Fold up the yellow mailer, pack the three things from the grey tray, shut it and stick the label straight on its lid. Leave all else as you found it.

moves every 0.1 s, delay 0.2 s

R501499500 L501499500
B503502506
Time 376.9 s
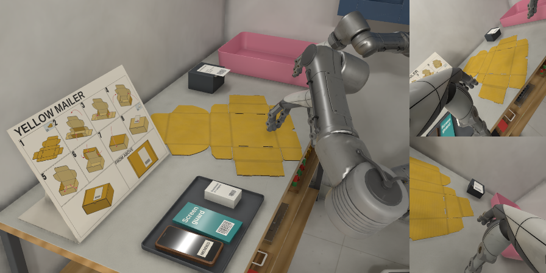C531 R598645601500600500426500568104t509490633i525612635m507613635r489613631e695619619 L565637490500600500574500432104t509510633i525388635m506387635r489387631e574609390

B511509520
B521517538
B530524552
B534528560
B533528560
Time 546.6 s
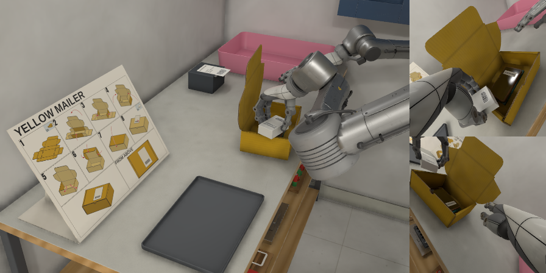C531 R599655595486599501401486505040t530604601i529655605m505666610r481657605e718608584 L558649531499600501579501439045t513480634i525420635m507419635r488419632e564602426

L507504541500483500500t501485497e522496556
L506505543500484500500t501485497e527495557
L504505541500485501500t501485497e525488555
L503504527500490501500t501485498e514485538
L501501511t501485498r501503499e504488518
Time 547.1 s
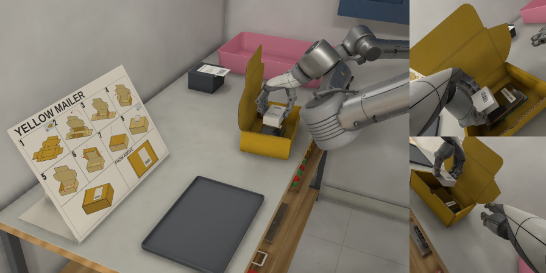C531 R599655595486599501401486505040t530604601i529655605m505666610r481657605e718608584 L561651553499600501594501466045t513480634i525420635m507419635r488419632e575600454

L499499501t501485498i499508499
Lt501485497
Lt501485497r500502500
Lt501485497
L501503500t501485497e500498503
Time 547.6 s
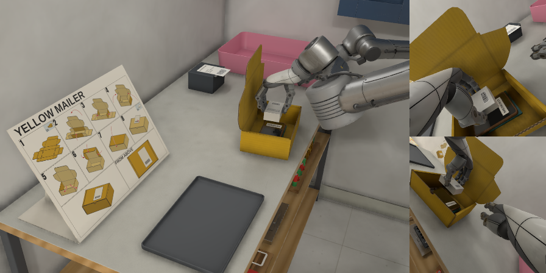C531 R599655594486599501401486505040t530604601i529655605m505666610r481657605e718608583 L561652556499600501595502469045t513481634i525420636m507419635r489419631e576597458

L501519499t501485497e497493504
L500533497t501485497e496489506
L498531497t501485498e497489507
L499520498t501485498e499491507
L501511498t501485498e499493506
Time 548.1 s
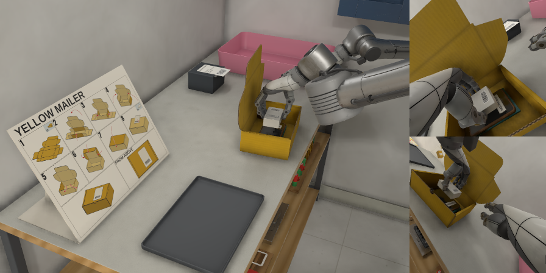C531 R599655595486599501401486505040t530604601i529655605m505666610r481657605e718608584 L561663556498600500595502469045t514480634i525420636m507419635r489419632e575594460

L501506498t501485497e500495505
Lt501485497
Lt501485497
Lt501485497
Lt501485497
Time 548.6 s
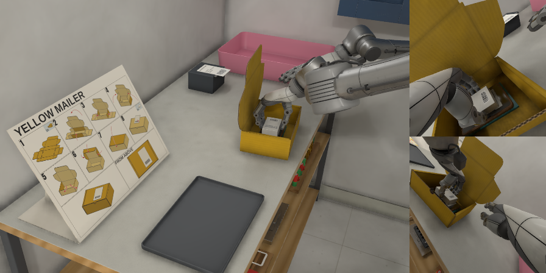C531 R599655595486599501401486505040t530604601i529655605m505666610r481657605e718608584 L561667555498600501595502469045t514480634i525420636m507419635r489419632e574592461

Lt501485498
Lt501486498i499507499
Lt500493499i500504499m500502499r500501500
Lt500500499i501500500m500499500r500499500
Lt500501500i500499500
Lm500499500r500499500
Lt500500501i499499500m500499500r500499500
Lt500501500i500498500m500498500r500498500
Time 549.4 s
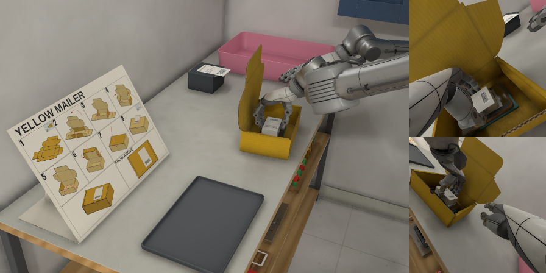C531 R599655595486599501401486505040t530604601i529655605m505666610r481657605e718608584 L561666555499600501595502469048t513483634i525418636m507418636r489418632e574592461

Lt499504500i500494500m500495500r500494500
Lt499505500i500493500m500494500r500493500
Li500495500
Lt500501500
hold
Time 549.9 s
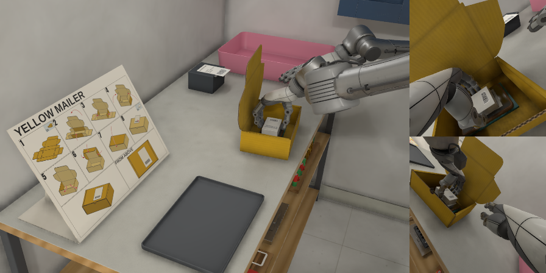C531 R599655595486599501401486505040t530604601i529655605m505666610r481657605e718608584 L561666555498600501595502469060t512487634i525411636m507412636r489411632e574592461

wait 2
L501488499t500501500m500499500e495490504
L501479499e491484503
L500480499
L500486496
L499482480500502500500
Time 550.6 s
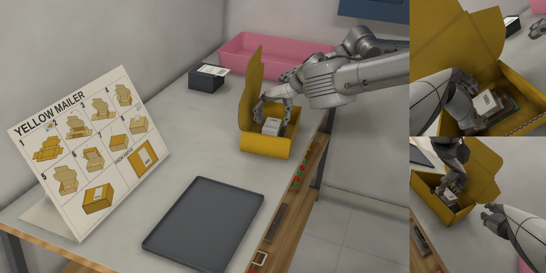C531 R599655595486599501401486505040t530604601i529655605m505666610r481657605e718608583 L561661556498600501595502469061t512488634i525411636m507410635r489410632e571587461

L498474463500503500500
L496472452500504500500e466486458
L494475449499505499500e468484456
L492479449499506499500e472486453
L491482448499507500500e475487450
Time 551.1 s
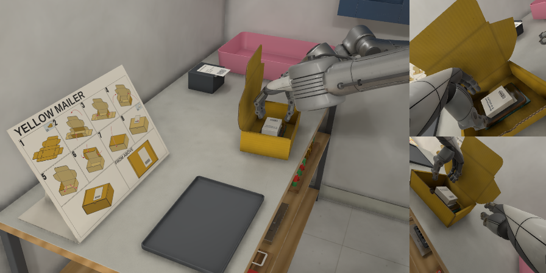C531 R599655594486599501401486505040t530604601i529655605m505666610r481657605e718608583 L559649538498600501593502464061t512488634i525411636m507410635r489410632e558582444

L490484447499507500500e478485448
L489487447499506499500e482485447
L488495447499506499500e487487446
L487504448499507499500e492492445
L486511451500507500500e497495447
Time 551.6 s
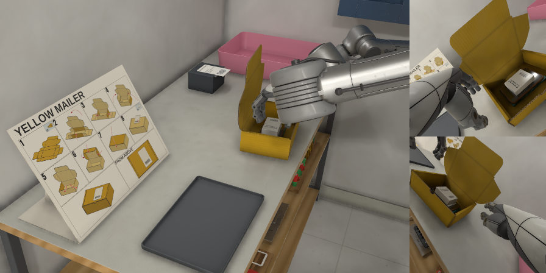C531 R599655595486599500401486505040t530604601i529655605m505666610r481657605e718608584 L555642514498600501589502454061t512488634i525411636m507410635r489410632e548575416

L487515456500506500500e501498453
L492511470e502499469
L496505486
L499501496
hold
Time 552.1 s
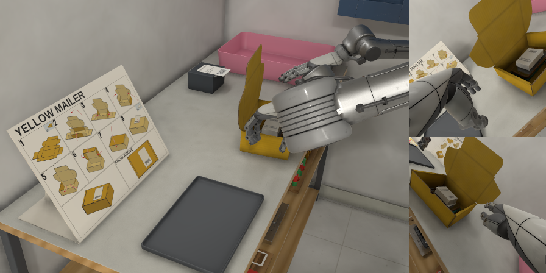C531 R599655594486599501401486505040t530604601i529655605m505666610r481657605e718608584 L549647494498600501584502446061t512488634i525411636m507410635r489410632e548574396

L501499499500501500500
hold
L500499498500500500500
Li500499500
Lt501492501i501489499m500495501r500499500
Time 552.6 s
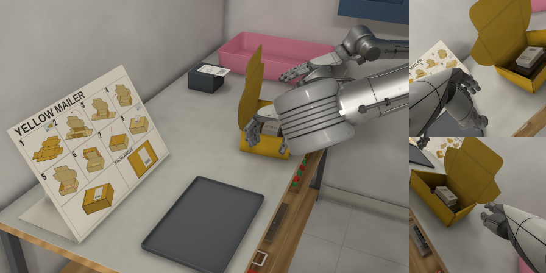C531 R599655595486599501401486505040t530604601i529655605m505666610r481657605e718608584 L549648493499600501584502445061t512488634i525411636m507410635r489410632e548574396

Lt507460499i502469493m499482501r499488500
Lt512432486i503449480m499456496r497472498
Lt516422467i503451473m498442483r494450485
Lt512446468i502469478m499453479r494451477
Lr495468479
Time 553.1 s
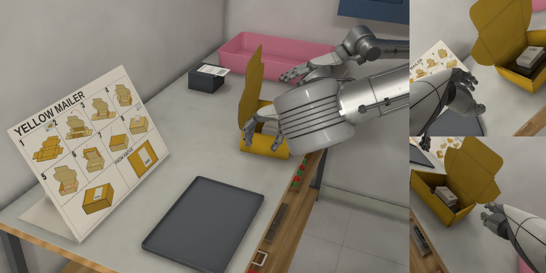C531 R599655595486599501401486505040t530604601i529655605m505666610r481657605e718608584 L549648493499600501584501446045t524423623i528359617m506364632r486378628e548574396

Lt502492493i500495495m500489490r498487488
Lt501497497m500493493r499494494
R498497501 L501500501
R487491510500500497500 L501501509m500497497
R475486520500500493500 L499501518
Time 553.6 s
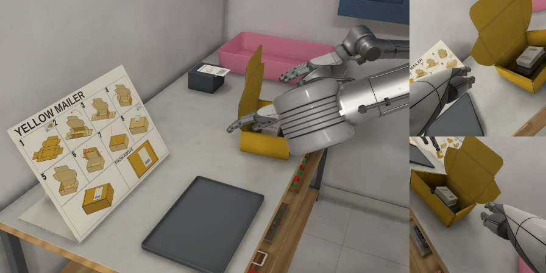C531 R599655595486599501401486505040t530604601i529655605m505666610r481657605e718608584 L549648494499600501584502446040t530396602i529345605m505336612r481344606e548574396

R468483525500500492500 L488502521
R466485524499501493500 L477503518501500501500e498497514
R462491516500501496500 L482501509
R462497508 L494499502
R476500497 L503498502
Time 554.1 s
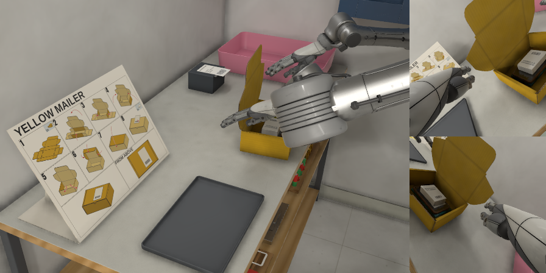C531 R582649606498600500400498506040t530604601i529655605m505666610r481657605e696602595 L542649503498600501584502446040t530395601i529345604m505334610r481343605e547574403

R493499491 L508499504
R509499487 L516499503
R518499486500500500500 L523499499
R520499485 L524499498
R517499484 L522499499i502499498e501503506
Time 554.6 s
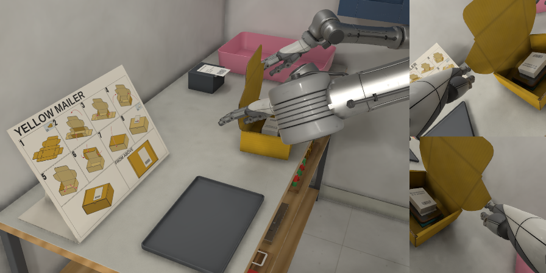C531 R578649603498600500400498506040t530604601i528655604m505666610r481657605e693604594 L546649504498600502584503446040t530395601i528345604m505334610r481343605e548576405

R513499484 L520499502i504499498
R511499482 L520499505i505499499
R509500480i506501499 L520499509i506499499
R507499478i508502499 L520499511499503500500i509499499
R504500479i508501499 L517500513i510499499
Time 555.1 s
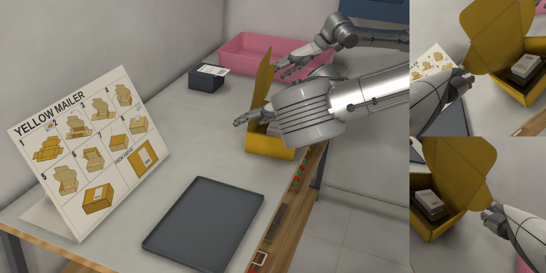C531 R586649597498600500400498508039t530604601i521654605m505666610r481657605e701606591 L556649504498600502585503448039t530395601i520345604m505334610r481343605e549580409

R502500480i508500500 L514500513i509499499
R500500481i508500500 L510499513i509500500
R498499483i506501498 L508499513e501499517
R497499485 L506499511e501498515
R496499487i504502497 L504499509
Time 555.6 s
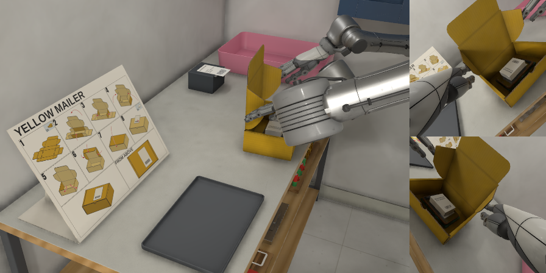C531 R588649587498600500400498506039t530604601i530654606m505666610r481657605e701609589 L563649511498600501584502446040t530395601i531345604m505334610r481343605e551582417

L502499505i503500499
R500499499i504502496 L500500500i502500499
R506499516i504502496 L495500486
R513498534i503502495 L489500472i501500500
R518492545i501503495 L483499467i500499499e493490466
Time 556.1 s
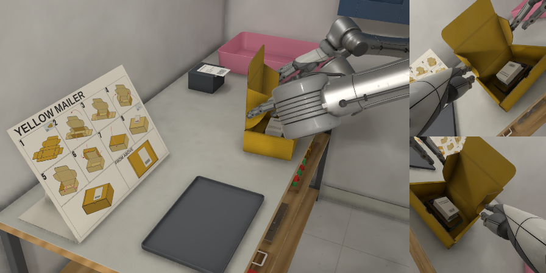C531 R587649585498600500400498506039t530604601i530654607m505666610r481657605e701609589 L564649514498600501584503446039t530395601i531346605m505334610r481343605e551582418

R520484547i498503495 L481499469i499500500e494488468
R514478540i497502497 L487499480i497500500e496491480
R508478530i497502498
R503484517
R502492508
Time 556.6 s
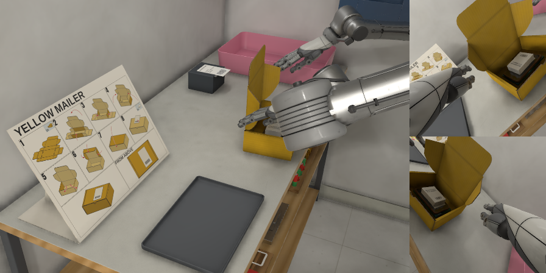C531 R594642608498600500400498505039t530604601i529654607m505666610r481657605e708595598 L557649501498600501584502446039t530395601i530345604m505334610r481343605e549578405

R501497501i500502497
hold
hold
hold
Ri500502498
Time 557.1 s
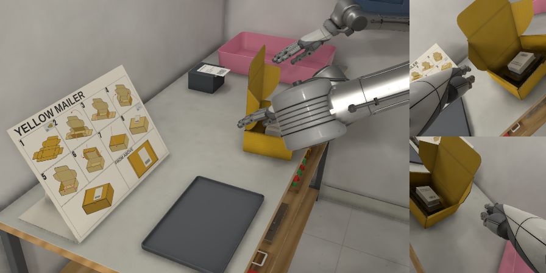C531 R594640610498600500400498505040t530604601i529654606m505666610r481657605e708593599 L557649501498600501584502446039t530395601i529345604m505334610r481343605e549578405

hold
Ri500502497
R500498498
Ri500499500
Ri500499502
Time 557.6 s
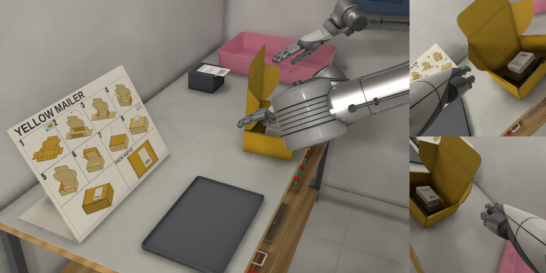C531 R594640610498600500400498505041t530604601i529656603m505666610r481657605e708593599 L557649502498600501584502446039t530395601i529345604m505334610r481343605e549578405

R501499498
hold
Rt499498503i500497503m500499500
Rt495478520i499489511m501495505r501497503
Rt487442534i498477520m501479516r503487512
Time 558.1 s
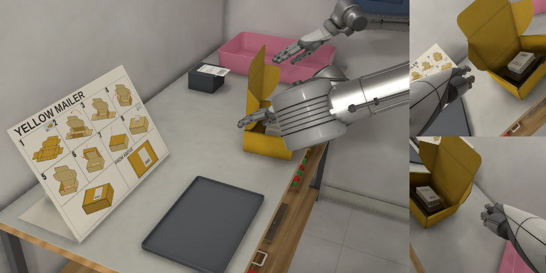C531 R594640610498600500400498505040t530602604i528652609m505665611r481657605e708593599 L557649502498600501584502446039t530395601i529345604m505334610r481343605e549578405

Rt482408529i497470520m502463521r505480516
Rt484411511i498473515m501461515r506467519
Ri499483508m501470508r504477512
Rt496474495r502483507
Rt499491498r501490503
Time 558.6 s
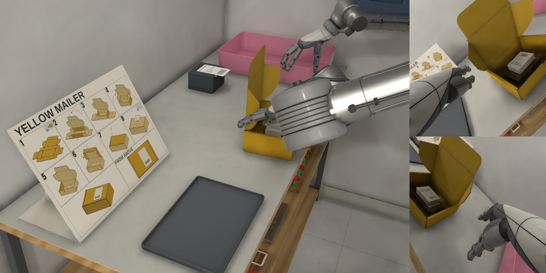C531 R594640610498600500400498505103t510495634i525613635m507616634r488622629e708593599 L557649502498600501584502446039t530395601i529345604m505334610r481343605e549578405

hold
R497498499497500500500t500502500i500496501m500496500r500493501
R492496499493501500500t501506501i500493501m500493500r500492501
R488495498489501499500t501509500i500491500m500490500r500490500
R486495498488501499500t502510500i500491499m500489500r500490500
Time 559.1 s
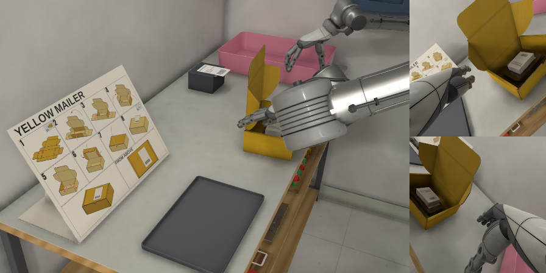C531 R592639609498600493400499506095t510495634i525606636m507608635r489608631e706592599 L557649501498600501584502446039t530395601i529345604m505334610r481343605e549578405

R486495498488501499500t502510500i500491500m500489500r500490500
R487495498488502499500t502510500i500490500m500490500r500490500
R487495498488502499500t502510500i500489500m500490500r500490500
R487495497488502499500t502510500i500489500m500490500r500489500
R487495497488501499500t502510500i500490500m500489500r500489500
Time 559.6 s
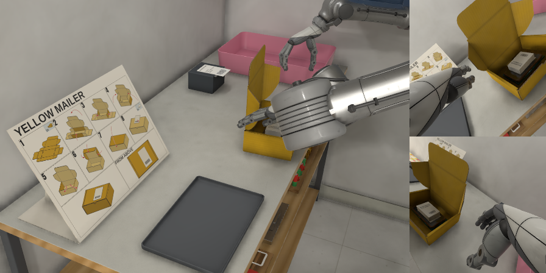C531 R585637608501596471400503509062t512511634i525590635m507590635r489591631e697592602 L557649502498600501584502446039t530395601i529345604m505334610r481343605e549578405

R487495498488501499500t502510500i500490500m500489500r500489500
R487495499488502500500t501509500i500489500m500489500r500490500
R487496498489502500500t501508500i500495500m500495500r500495500
R487496498489502499500t500502500i500496500m500496500r500496500
R487495498488501499500t500502500
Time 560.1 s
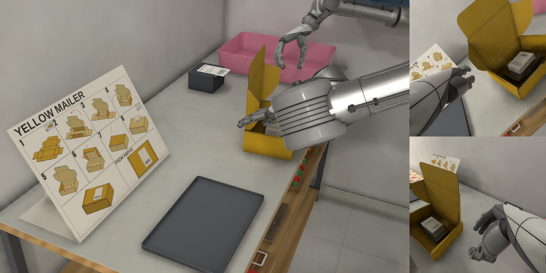C531 R578635606501587451401507510034t514525634i525576636m507576635r489576631e687593602 L557649502498600501584502446039t530395601i529345604m505334610r481343605e549578405

R486496497488501499500i500497500
R486496497488502499500t500508499i499495499m500497500
R486497496489502499500t500501500i500501500m500501500
R485498494489502499500i500502500m500501500
R484499492488501499500
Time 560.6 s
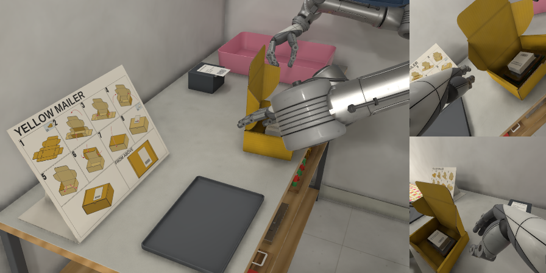C531 R571634605502576435401511510026t515530634i525572635m507573635r489574631e676594601 L557649502498600501584502446039t530395601i529345604m505334610r481343605e549578405

R483500491488501499500
R482500490488502499500
R482501490489502499500
R484501484491501499500 L503499503
R487500475 L508498510500501500500
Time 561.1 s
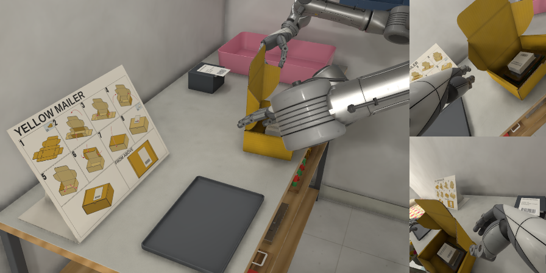C531 R562634600502559420402516510031t515527634i525574635m507574635r489574631e664596598 L557649502498600501584502446039t530395601i529345604m505334610r481343605e549578405

R490500471 L512498514500502500500
R493499474 L512498514
R495499481 L510499510i500501501
R497499488 L506500506
R498499494t500501500 L503500502i500501502
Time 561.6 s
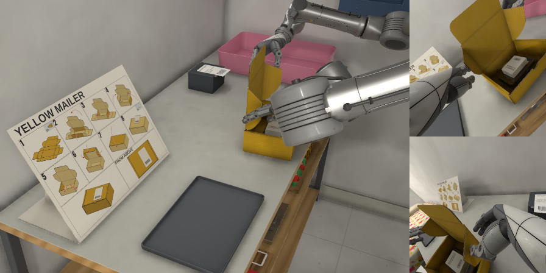C531 R557634588502556417402517509031t515526634i525574635m507574635r489574631e662600595 L562649508498600501583502444039t530395601i529346605m505334610r481343605e550581412

hold
R500499498t500502500 Li500500501
Li501499499
hold
R500498496t501503500i500498500m500498500r500498500 L501499500i501499498
R498496490t501506500i500495500m500495500r500495500 L504499505
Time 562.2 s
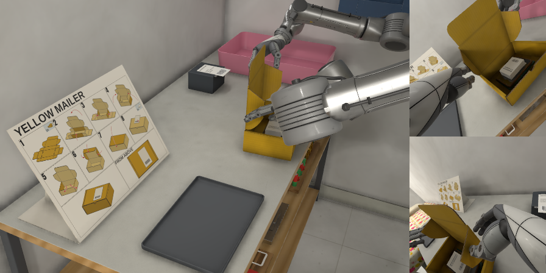C531 R556634587502556417402517509032t515526634i525574635m507574635r489574631e662601594 L562649509498600501583502444039t530395601i529345605m505334610r481343605e550581413

R495495484m500495500r500495500 L507499510e501499514
R494494482t501505500i500498500m500495500r500495500 L507499511500500500500
R494494483t501506500i500501500m500501500r500495500 L505499509i501500500
R494495485t501506500r500495500 Li503500500
R494496487t501508498i500496499m500497499 L502499501
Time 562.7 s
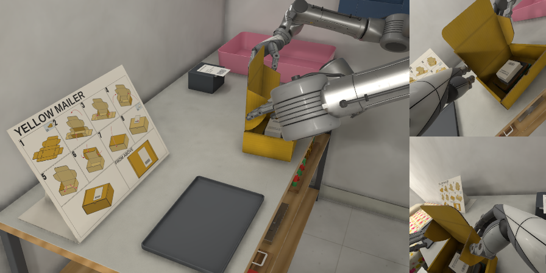C531 R554633582502557418402517509023t515530635i525570635m507569636r489568631e662601593 L564649513498600501583502445040t530395601i526345604m505334610r481343605e551581419

R495498490t501507497i500494499r500499500 Li505500500
R497499492t501508497m500495499r500498499 Li506499500
R499499495t501508498 Li506499500
Rt500507499r500499500 Li506499499
Rt500507499m500498500 Li505501501
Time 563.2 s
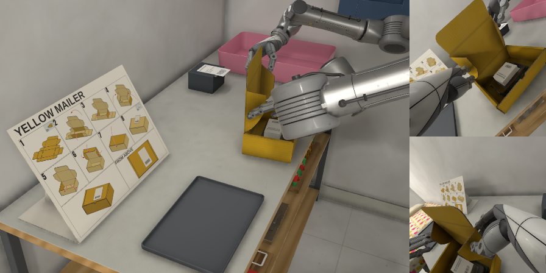C531 R551632578502557418402517509017t516534634i525568635m507568635r489565631e661602593 L565649514498600501584502445039t530395601i528345605m505334610r481343605e551582419

Rt500506498 Li504503503
Li503498497
Rt500507498i499496499m500497499 Li502496495
Li502495493
Li501495493
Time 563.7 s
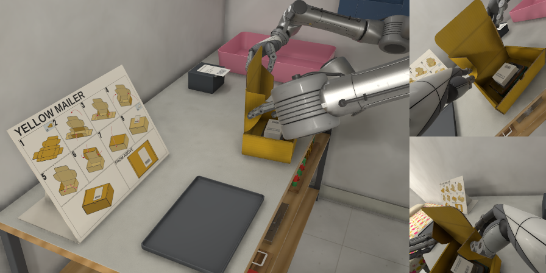C531 R551632578502557418402517510017t516534634i525568635m507568636r489565631e661602593 L565649514498600501583502445038t530395601i531349609m505334610r481343605e551582419

R499498496 Li501496493
R498498494 Li501496493
R497498493t500506499r500499500 Li501496492
R497499494
Li501499496
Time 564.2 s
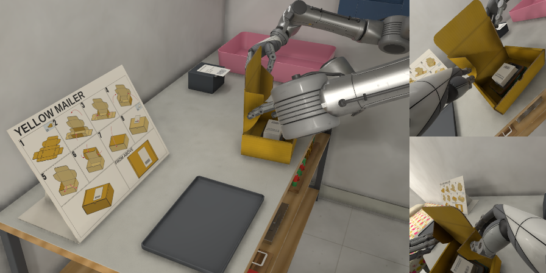C531 R550632576502557418402517510016t516535634i525567635m507567635r489564631e660602592 L565649514499600501583502445039t530395601i529345605m505334610r481343605e551582419

Rt500506498 Li502495493
Rt500506498 Li502498497
Rt500506498m500497499
Rt500506499 Li501500500
Rt500506499 Li501500501
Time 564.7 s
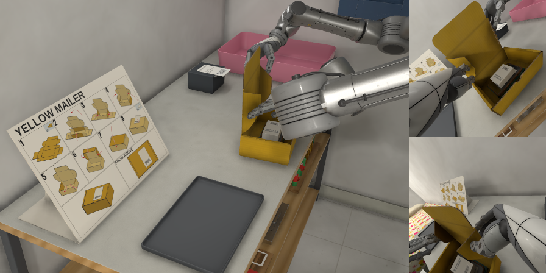C531 R550632576502556417402517510016t516535634i525567635m507567635r489564631e660603592 L565649514498600501583502445040t530395601i529344601m505334610r481343605e551582419

Rt499506499
R501500498t499506499 Li501500501
R502501497500500502500t499506498 L500500496i501500501
R509501495502500508500t499506498r500499500 L497500485499500498500i501500501
R515500492505501514500t499506498m500497499 L497500476498500497500i501500501
R519501491506501516500t499507498i500496499m500496499 L502501479498500498500i501499499
